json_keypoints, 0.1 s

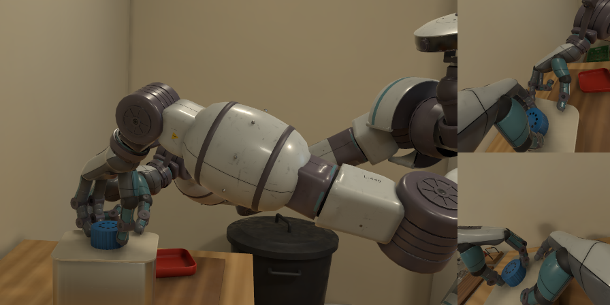R 889 -52 182, 29 81 -52, 94 -33 1, 50, tips 24 11 153, 22 107 154, 9 55 93. L 911 7 197, 1 0 -100, -48 88 0, 50, tips 20 -19 153, 30 -90 155, 5 -89 155. Camera 1111 974 528, -40 -90 -19, -92 39 6
{"right": {"points": [854.3, -148.6, 243.8, 855.9, -40.5, 181.2, 921.5, -63.4, 181.9], "thumb": [23.9, 10.6, 153.3], "index": [22.0, 106.5, 154.4], "middle": [8.8, 54.6, 92.9]}, "left": {"points": [910.7, 7.4, 316.5, 894.5, 38.2, 196.5, 928.4, -23.2, 196.6], "thumb": [20.0, -19.3, 153.2], "index": [30.1, -90.3, 154.8], "middle": [5.3, -89.3, 154.7]}}

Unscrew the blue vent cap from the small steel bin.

{"right": {"points": [855.0, -147.2, 236.8, 855.7, -39.3, 173.2, 923.1, -63.3, 173.5], "thumb": [15.5, 8.5, 152.4], "index": [19.4, 106.8, 153.9], "middle": [8.8, 54.6, 92.3]}, "left": {"points": [913.0, 7.8, 316.6, 892.1, 25.8, 196.6, 935.0, -9.3, 196.6], "thumb": [23.5, -46.9, 148.1], "index": [29.9, -71.9, 150.6], "middle": [5.8, -79.9, 152.2]}}
